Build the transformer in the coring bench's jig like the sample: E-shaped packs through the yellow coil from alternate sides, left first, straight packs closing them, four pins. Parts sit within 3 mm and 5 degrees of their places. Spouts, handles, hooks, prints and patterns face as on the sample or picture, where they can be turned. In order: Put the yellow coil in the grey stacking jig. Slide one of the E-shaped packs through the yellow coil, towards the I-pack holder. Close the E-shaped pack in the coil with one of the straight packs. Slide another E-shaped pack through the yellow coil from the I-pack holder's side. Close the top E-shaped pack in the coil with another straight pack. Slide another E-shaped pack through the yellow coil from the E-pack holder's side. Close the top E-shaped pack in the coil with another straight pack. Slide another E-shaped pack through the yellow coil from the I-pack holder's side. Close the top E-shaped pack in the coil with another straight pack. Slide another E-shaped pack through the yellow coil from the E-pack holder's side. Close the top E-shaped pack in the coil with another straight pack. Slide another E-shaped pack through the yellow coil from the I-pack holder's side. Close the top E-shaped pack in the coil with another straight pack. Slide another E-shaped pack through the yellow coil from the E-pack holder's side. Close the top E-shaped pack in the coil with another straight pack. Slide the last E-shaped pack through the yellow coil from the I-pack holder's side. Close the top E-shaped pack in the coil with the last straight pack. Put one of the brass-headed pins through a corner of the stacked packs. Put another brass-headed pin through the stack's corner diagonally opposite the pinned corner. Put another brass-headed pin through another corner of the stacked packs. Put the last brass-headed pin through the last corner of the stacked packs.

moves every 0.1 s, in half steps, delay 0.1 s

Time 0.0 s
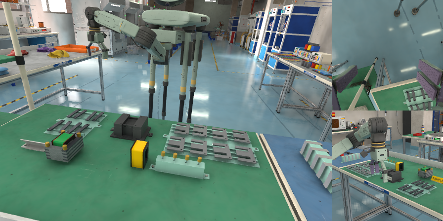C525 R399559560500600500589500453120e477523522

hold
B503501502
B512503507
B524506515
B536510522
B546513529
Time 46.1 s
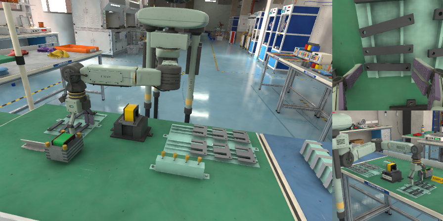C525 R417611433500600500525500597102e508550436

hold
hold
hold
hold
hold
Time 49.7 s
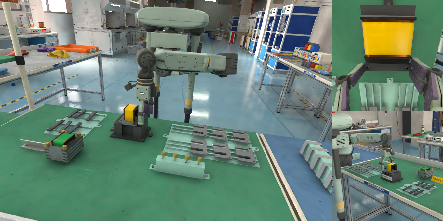C525 R485595435500600500518500598096e570540464

R478500503
R478500503
R481500504
R485500503
R491504501
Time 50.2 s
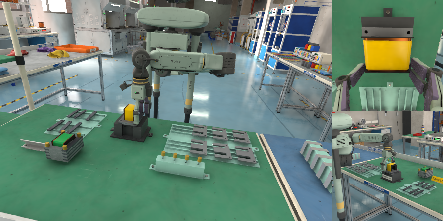C525 R479595437500600500518500598096e567539461

R496508501
R498510501
R500508500
R500506500
hold
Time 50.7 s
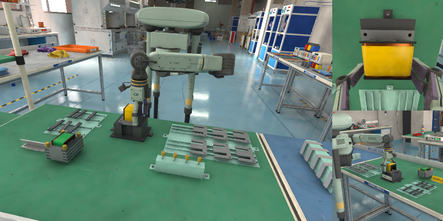C525 R479597436500600500518500598096e566540460

hold
R500500500500500500510
R500502500500500500508
hold
hold
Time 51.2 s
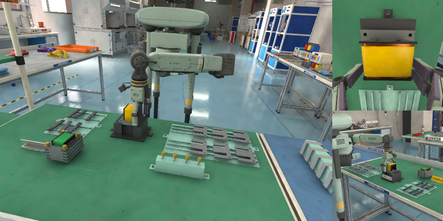C525 R479597437500600500518500598104e566540460

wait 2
R500488500
R504478499
R522474497
R541480493
R567490484
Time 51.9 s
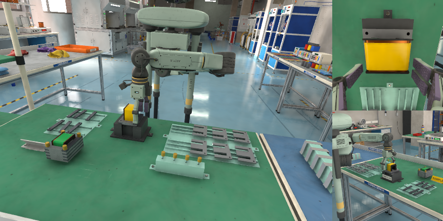C525 R482593436500600500518500598104e569538463

R587500477
R597508468
R595512461
R595516457
R595516457
